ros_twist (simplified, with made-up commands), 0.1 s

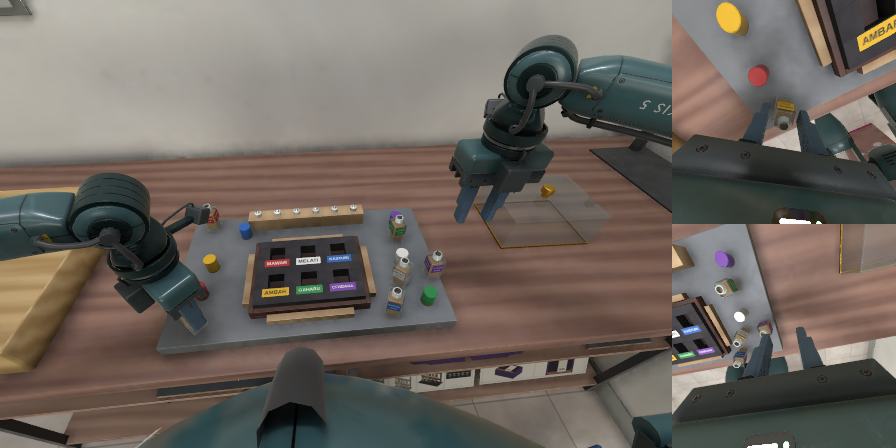R 425 -261 160, 0 1 -100, -1 -100 -1, 34. L 350 193 68, -1 0 -100, -69 -73 1, 38. Base. Camera 110 -8 479, 70 -7 -71, -10 -99 0

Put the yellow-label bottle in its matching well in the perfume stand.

right_twist: {linear: {x: 0.000, y: 0.000, z: 0.000}, angular: {x: 0.00, y: 0.00, z: 0.00}}
right_gripper: {position: 0.034}
left_twist: {linear: {x: 0.000, y: 0.000, z: 0.000}, angular: {x: 0.00, y: 0.00, z: 0.00}}
left_gripper: {position: 0.000}
cmd_vel: {linear: {x: 0.000, y: 0.000}, angular: {z: 0.00}}
